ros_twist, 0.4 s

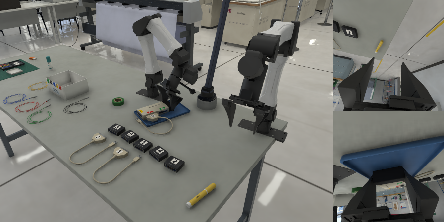R 133 -141 19, 54 -19 -82, 36 93 2, 70. L 362 300 189, 49 2 -87, -4 100 0, 71. Camera 1023 479 645, -70 -50 -52, -57 82 -2

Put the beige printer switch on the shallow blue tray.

right_twist: {linear: {x: 0.004, y: -0.002, z: -0.003}, angular: {x: -0.01, y: -0.03, z: 0.01}}
right_gripper: {position: 0.066}
left_twist: {linear: {x: 0.000, y: 0.000, z: 0.000}, angular: {x: 0.00, y: 0.00, z: 0.00}}
left_gripper: {position: 0.071}
